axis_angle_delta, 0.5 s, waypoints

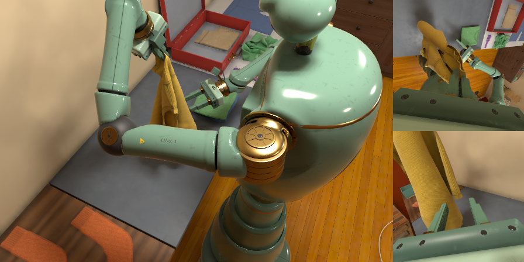R 368 -88 1041, 63 75 -20, 77 -64 1, 46. L 392 25 1330, -16 -44 -88, -14 -88 46, 3. Base. Camera 0 624 1862, 27 -57 -78, -90 -44 1

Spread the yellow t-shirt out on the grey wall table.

right position: -0.6 1.2 0.2; rotation: 0.25 -0.13 -0.96 8.1; gripper: 4.3
left position: -0.1 0.0 0.1; gripper: 0.6
base: 0.0 0.0 0.0
